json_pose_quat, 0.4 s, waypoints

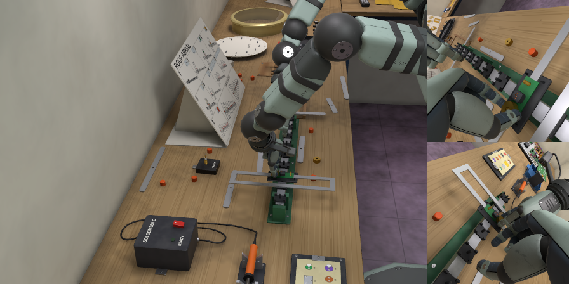R 456 19 921, 0 -1 -100, 3 100 -1, 13, tips 12 21 104, 12 58 105, 5 37 62, -9 34 55. L 478 136 871, 0 0 -100, 23 97 0, 5, tips 21 -26 104, 13 -51 105, 5 -38 53, -8 -36 47. Base. Camera 396 1286 1638, 17 -84 -51, -98 -17 -5
{"right": {"position": [0.456, 0.019, 0.921], "rotation": [0.001, 0.014, 1.000, -0.004], "gripper": 0.013, "thumb": [0.012, 0.021, 0.104], "index": [0.012, 0.058, 0.105], "middle": [0.005, 0.037, 0.062], "ring": [-0.009, 0.034, 0.055]}, "left": {"position": [0.478, 0.136, 0.871], "rotation": [0.001, 0.115, 0.993, 0.002], "gripper": 0.005, "thumb": [0.021, -0.026, 0.104], "index": [0.013, -0.051, 0.105], "middle": [0.005, -0.038, 0.053], "ring": [-0.008, -0.036, 0.047]}, "base": [0.000, 0.000, 0.000]}

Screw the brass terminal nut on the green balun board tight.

{"right": {"position": [0.456, 0.019, 0.922], "index": [0.012, 0.057, 0.105], "ring": [-0.009, 0.034, 0.056]}, "left": {"position": [0.477, 0.136, 0.870], "rotation": [0.001, 0.158, 0.987, 0.002], "gripper": 0.000, "thumb": [0.013, -0.054, 0.091], "index": [0.020, -0.018, 0.086]}}
